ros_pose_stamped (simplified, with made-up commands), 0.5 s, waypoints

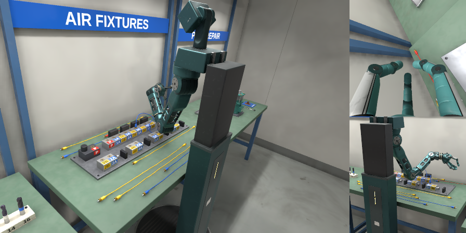R 504 -378 175, 29 -72 -63, -18 60 -78, 27, tips 0 -21 152, 19 11 153, -19 11 153. Base. Camera -463 875 730, 50 -76 -41, -80 -59 12
pose: {position: {x: 0.5037, y: -0.3783, z: 0.1752}, orientation: {x: -0.145, y: 0.891, z: -0.420, w: 0.095}}
gripper: {position: 0.0266}
thumb: {thumb_x: 0.0000, thumb_y: -0.0214, thumb_z: 0.1523}
index: {index_x: 0.0189, index_y: 0.0109, index_z: 0.1527}
middle: {middle_x: -0.0187, middle_y: 0.0108, middle_z: 0.1525}
base: {forward: 0.0000, left: 0.0000, turn_left: 0.000}

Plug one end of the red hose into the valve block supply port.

pose: {position: {x: 0.5394, y: -0.4504, z: 0.0754}, orientation: {x: -0.157, y: 0.872, z: -0.457, w: 0.083}}
gripper: {position: 0.0264}
thumb: {thumb_x: 0.0000, thumb_y: -0.0220, thumb_z: 0.1522}
index: {index_x: 0.0191, index_y: 0.0110, index_z: 0.1529}
middle: {middle_x: -0.0184, middle_y: 0.0111, middle_z: 0.1525}
base: {forward: 0.0002, left: 0.0000, turn_left: 0.000}
